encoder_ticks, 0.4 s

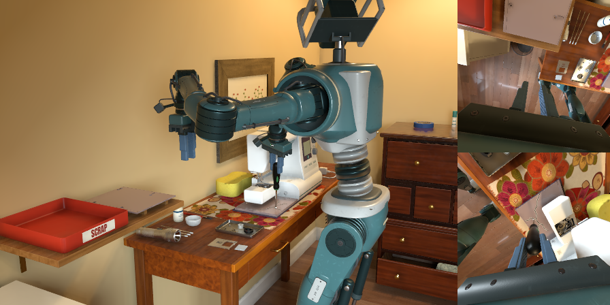R joints 106 32 -128 134 -106 74 -149, 309 -174 951, 12 -24 -96, 94 -30 19, 25. L joints 79 76 -66 123 95 -103 46, 357 328 1098, 0 0 -100, -1 -100 0, 23. Torso joints 472. Base. Camera -393 1389 1382, 49 -85 -21, -87 -50 -2
3249,2412,587,3575,844,2894,357,25,2947,2917,1300,3445,3130,878,2572,23,472,0,0,2048

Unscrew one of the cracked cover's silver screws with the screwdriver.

3255,2412,587,3580,844,2893,299,0,2947,2918,1301,3445,3130,879,2571,23,472,0,0,2048
